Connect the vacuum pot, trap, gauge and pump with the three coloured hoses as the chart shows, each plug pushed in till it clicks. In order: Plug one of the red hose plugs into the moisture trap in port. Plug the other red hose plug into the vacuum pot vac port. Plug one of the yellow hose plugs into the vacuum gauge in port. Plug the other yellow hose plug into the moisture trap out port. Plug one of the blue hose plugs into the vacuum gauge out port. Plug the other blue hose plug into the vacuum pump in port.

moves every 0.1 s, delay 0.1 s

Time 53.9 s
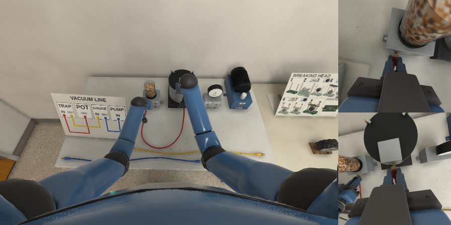C559 R518673390500588548600500500014e541642289 L461710389502587549600499498013e450643283

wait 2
R500501502 L500500502
R500501504 L500501504
R500500507 L500501506
R500500509 L500501508
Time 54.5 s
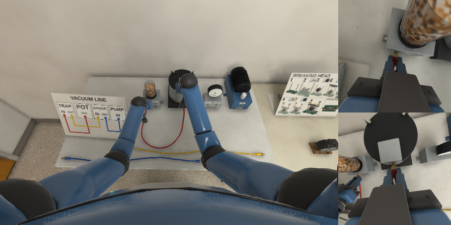C559 R518673391500588548600500500014e541642289 L461710390502587549600499498013e450643284

R500501510 L500500509
R500501510 L500500511
R500501511 L500501513
R500501513 L500501514
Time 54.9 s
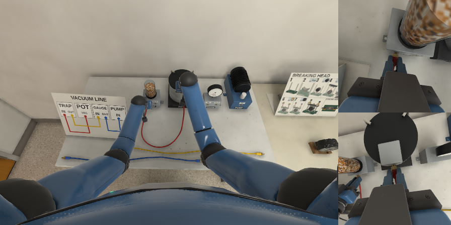C558 R518673393500588547600500500014e541641292 L461710391502588548600499498013e450642286

R500501515 L500501516
R500501517 L500501517
R500501519 L500501518
R500504506499500500500 L500504505499500500500
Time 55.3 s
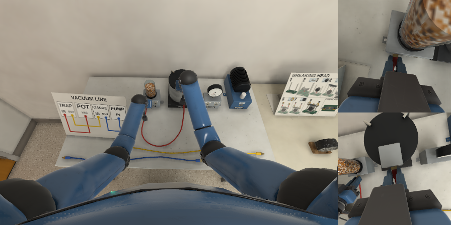C558 R518673395500589546600500500014e540640295 L461710393502588548600499498013e450641289

R500502506502500500500 L500502505501500500500
R500503506502500500500
hold
hold
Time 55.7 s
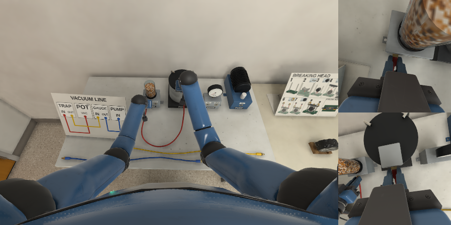C558 R518673394500588547600500499014e540640293 L461710392501588548600499499013e450642287

hold
R500502507502500500515 L500501506502500500515
R500501505 L500501504
R500501503 L500501503
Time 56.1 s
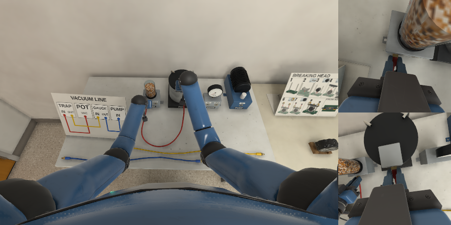C559 R518673394500588547600500499014e540640293 L461710392501587549600499499013e450642287

R500501502
R500499501 L500499501
R501489492 L499488491
R504476481501501500500 L499477480500498500500
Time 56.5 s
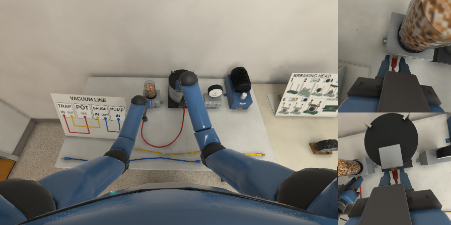C559 R519672392500588548600500499029e541641290 L461710390501587549600499499028e450642284

R517472473501507500500 L498478473501492500500
R531475469500513500500 L496487470501485500500
R540480470500516500500 L495495471500482500500
R545485472500517500500 L494499475500481500500
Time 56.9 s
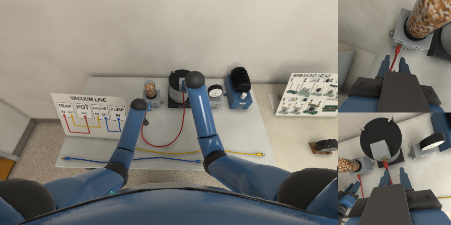C559 R528661382506587549599500487029e543644285 L460702379494587550599499514028e450647274

R546493473499518500500 L494501476500481500500
R546500473499518500500 L495502476499482500500
R545508472500518499500 L494501475500482500500
R543516472500519499500 L494500474500481500500
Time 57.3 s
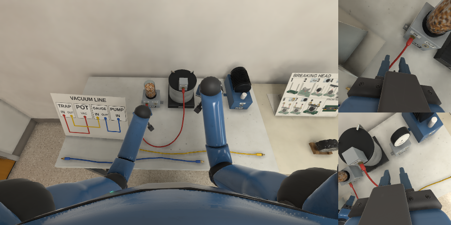C559 R548658369518587545592501461029e548647276 L457702368480587545591499541028e449649264

R542522472500519500500 L494500473500481500500
R541526474500518500500 L495501475500482500500
R540527475500517499500 L493503475500482500500
R540528475500517499500 L492503476500482501500
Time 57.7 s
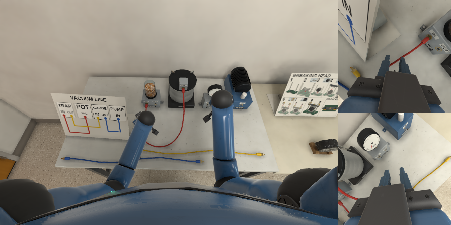C559 R566669358530587539578501437029e552650264 L455703357469587539576498565028e449650259

R539527474500517500500 L491505476500482501500
R539527474500517500500 L491505476500482500500
R539527474500517499500 L490505475500481500500
R539526473501517499500 L490506475500481500500
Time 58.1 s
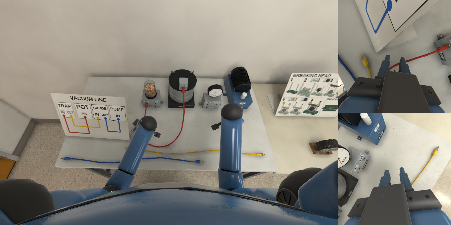C559 R584681347539587530559501419029e553651254 L451705345459586529554498584028e448650254

R539526474501517500500 L490506476500482500500
R539527474500518500500 L490505476499482500500
R538527474500518499500 L491506475499482500500
R538527474500517499500 L491506476500482500500
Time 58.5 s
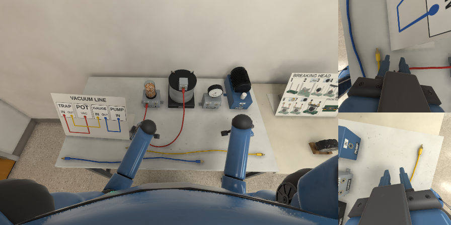C559 R602693335546587519535502406029e552651248 L447707335452587516528498596028e447651251

R538526474500517500500 L492505479500484500500
R538525474500517500500 L493504482500487500500
R533523477500515499500 L495503487500490500500
R528519482500512499500 L497501492500494500500
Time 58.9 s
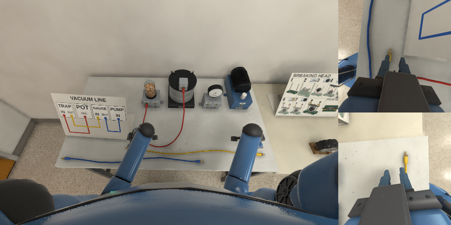C559 R619705324549587506510502401029e552651249 L443709326450587505506498600028e446651248

R520513488500509500500 L499500496500497500500
R512508492500506500500
R505503496
hold
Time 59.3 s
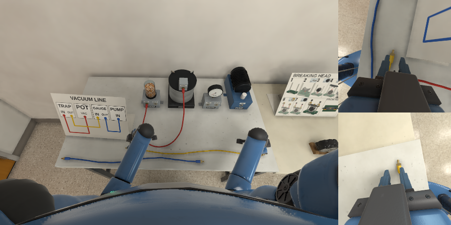C559 R626710318550587500498502400029e553651251 L443710324450587503502498600028e446651247

R500499500
hold
hold
R504508496499500500497 L498509498499502500497
R507516492499501500500 L497518496498503500497
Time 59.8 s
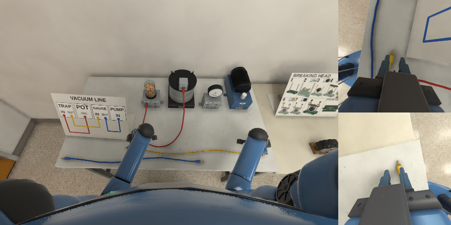C559 R627710318550587500498502400029e554651252 L443710324450587503503498600028e446651248

R506519493 L498521495498503500500
R503519496499500499500 L499519497
R501515498 L499515499
R500509499500500500500 L500509500
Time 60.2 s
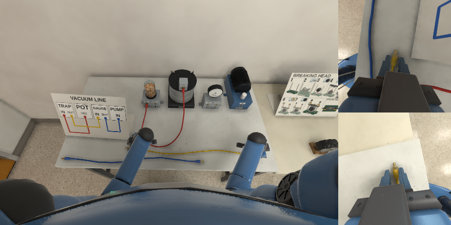C559 R629719316550586498497500400026e554651253 L442719323450587503506500600025e446651247

R500504500 L500504500
hold
L500500500
R500500499500500500474 L500500500500500500474
hold
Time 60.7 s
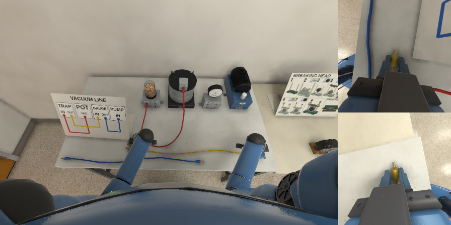C559 R629721316550586499497500400026e555651253 L442721323450587503506500600025e446651248

hold
hold
hold
hold
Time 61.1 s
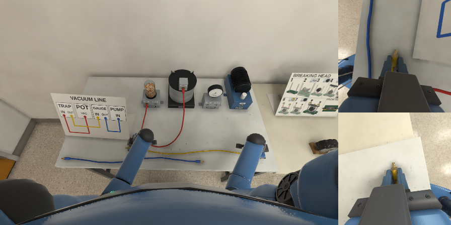C559 R629721315550586499497500400015e555651253 L442721323450587503506500600014e446651248

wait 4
L500499499
hold
hold
hold
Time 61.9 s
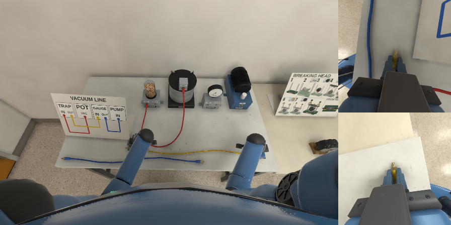C559 R629721315550586499497500400014e554651253 L442721322450587503506500600014e446651247

R496485501 L504485500
R491472502500499500500 L509471501500501500500
R486472509500493500500 L511470507500507500500
R482479516500487500500 L511477514500514500500
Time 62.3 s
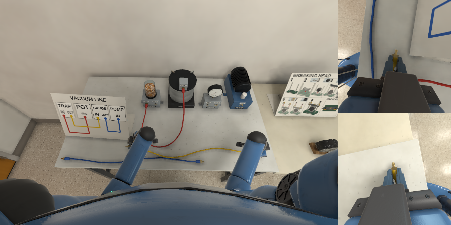C559 R627715316550586499498500400014e553651251 L444714323450587503507500600014e445651247

R481488520500484500500 L511485519500517500500
R481494523500483501500 L510491521500518500500
R482497523500483501500 L509494521500518500500
R482498523500483500500 L509494521500518500500
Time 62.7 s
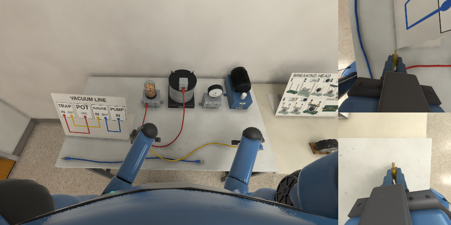C559 R618708326549587512524500403014e552651249 L449707332453587516534500594014e446651248

R481498522500482500500 L510493520500518500500
R481497521500482500500 L510494519500518500500
R481497521500483500500 L509495519500518500500
R481497522500483501500 L508495520500518499500
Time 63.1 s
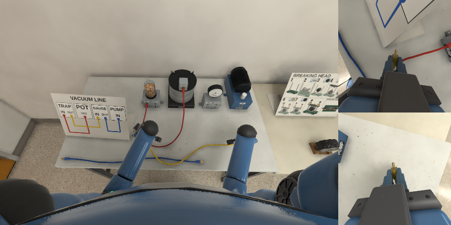C559 R609707335544586524549499413014e552651248 L453704340459587528559501581014e447651250

R481497523500482501500 L508496521500518499500
R481497522500482501500 L507497522500518500500
R481497522500483500500 L505498521500518500500
R481497522501483500500 L504499521500518500500
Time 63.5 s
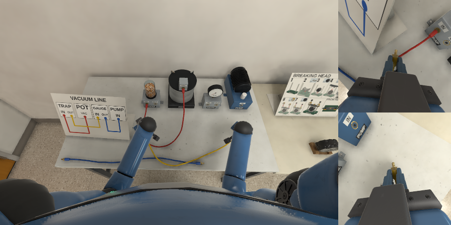C559 R601706345535587534570499429014e552651250 L456703350469587538579501562014e447651252

R481497521501482501500 L504500521500517500500
R481497521500482501500 L505500521500518499500
R480497521500483500500 L505499521500518499500
R480497521500483500500 L505499521500518500500
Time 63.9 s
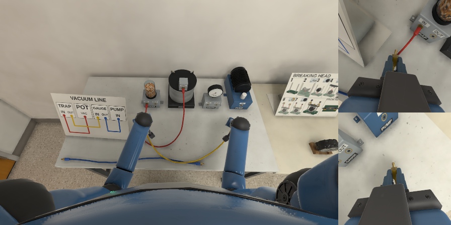C559 R592705355525587543587500450014e554651253 L458703360481587545593500538014e448650256

R480497521500483500500 L505499521500518500500
R481496521500483500500 L505500520500517500500
R481497520500482501500 L505500518500515500500
R481497520500483501500 L503500514500513500500
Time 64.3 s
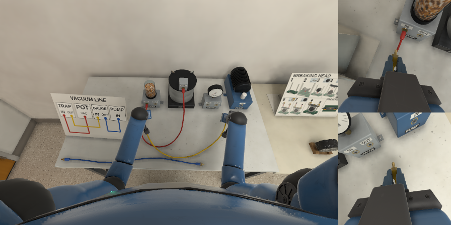C559 R584704363515587547596499471014e555651258 L460703368492587548599501515014e448649261

R483497517500485500500 L502499510500510499500
R486497514500488500500 L501499506500506499500
R490498509500492500500 L501499503
R494498506500495500500
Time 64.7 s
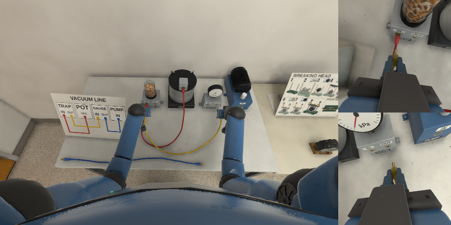C559 R576703371502587549600500495014e556650264 L461703373501587549600500499014e448649265

R497499502500497500500
hold
hold
hold
hold
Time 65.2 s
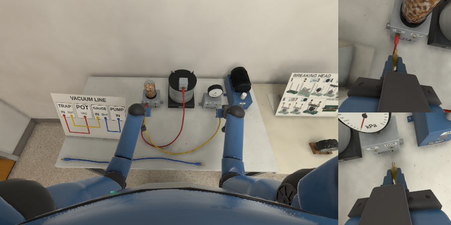C559 R575703372501587549600500499014e556650265 L461703373500587549600500499014e448649265

hold
hold
hold
R500500499
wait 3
R491504504 L512500501500501500500
R482508508 L523502504
R478511510 L526507507
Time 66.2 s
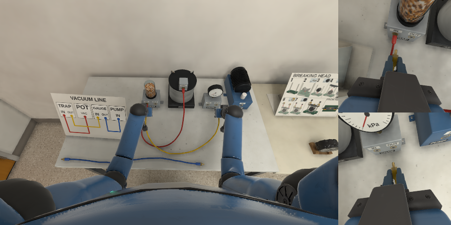C559 R572704373501587549600500499014e556650266 L465703374501587549600500499014e449649266

R477511511500500501500 L525510510
R479510514 L519513515
R483509516 L512514519
R490506516 L506510518
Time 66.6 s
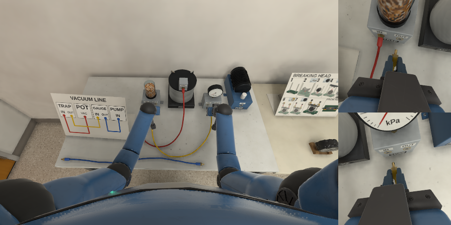C559 R563709379500587549600500499014e555649270 L474708379501587549600500499014e452646273

R497503514 L502504515
R500500510 L500500511
R500499506 L500499507
R500499504 L500499505
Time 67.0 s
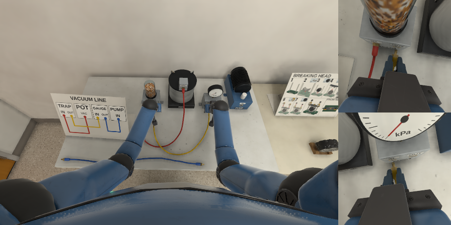C559 R561710384500587549600501499014e555647276 L475710385501587549600500499014e454643280

R500499504 L500499504
R500499506 L500499505
R500499506 L500500505
R500500503 L500500504
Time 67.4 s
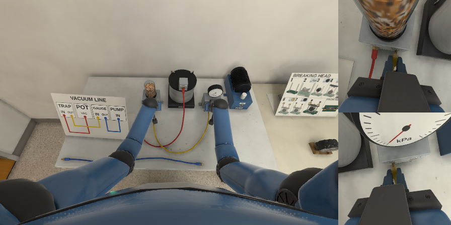C559 R561710387500587549600500499014e555646279 L475710388501587549600500499014e455642283

hold
hold
R500500503 L500500503
R500500505 L500499505
R500500507 L500499507
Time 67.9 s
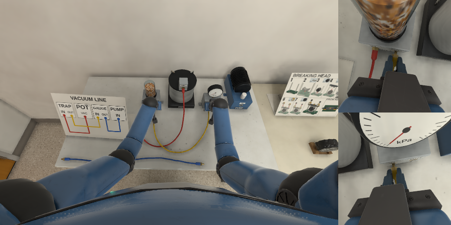C559 R561710388500587549600500499014e555646280 L475710388501587548600500499014e455642285

R500500509 L501500509
R500500510 L501500511
R500500510 L500500510
R500500511 L500500512
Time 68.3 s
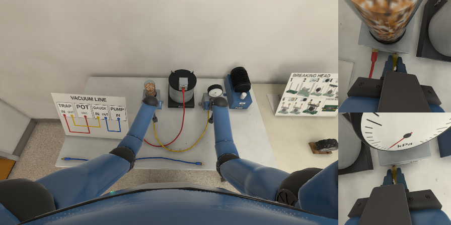C559 R561710389500587548600500499014e555645283 L475710390500588548600500499014e456641288

R500500513 L501500514
R500500515 L501500516502500500500
R500500517 L501500518
R501500519 L501500519
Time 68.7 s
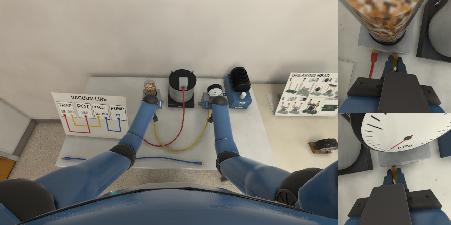C558 R561710391500588548600500499014e555645287 L475710393500588547600500499014e456639291

R500500518 L501500518
R500500520 L501499521
R500500522 L501499523
R501500523 L501499524
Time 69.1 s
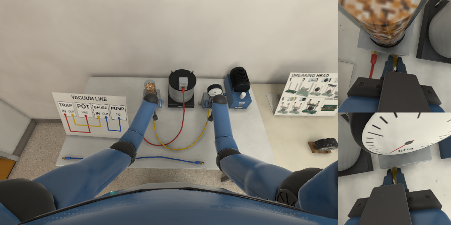C558 R561710394500588547600500499014e555644291 L475710395500589546600501499014e456638295

R500506507499500500500 L500506507499500500500 B500500500
hold
hold
hold
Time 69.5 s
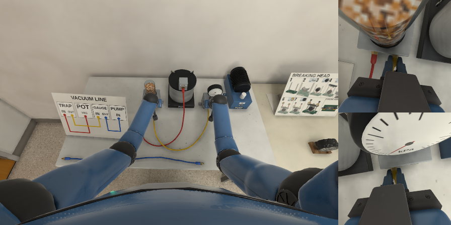C558 R561711391500589546600500499014e555644287 L475711392500589545600501499014e456639292

hold
hold
R500505505500500500514 L500505505500500500514
R500505503 L500505503
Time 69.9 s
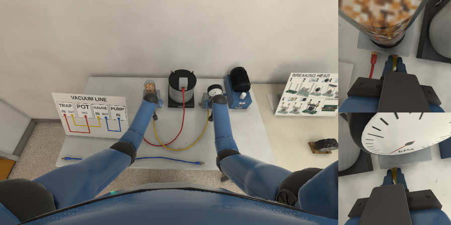C558 R561710392500589546600500499014e555644288 L475710393500589545600501499014e456638293

hold
R500503501 L500503501
R500491494 L499490493
R499478483500501500500 L497476482501499500500
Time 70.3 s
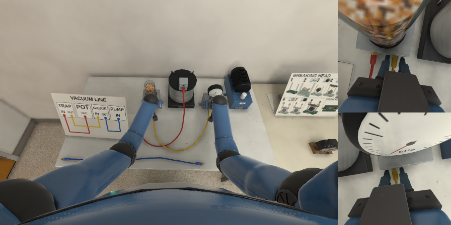C559 R561711390500589546600500499028e555644285 L475711391500589545600501499028e456639289

R496478471500507500500 L489475468501494500500
R493484465501514500500 L480479458501489500500
R491492466501517500500 L474485454500486500500
R491499469500518499500 L471490455500484500500
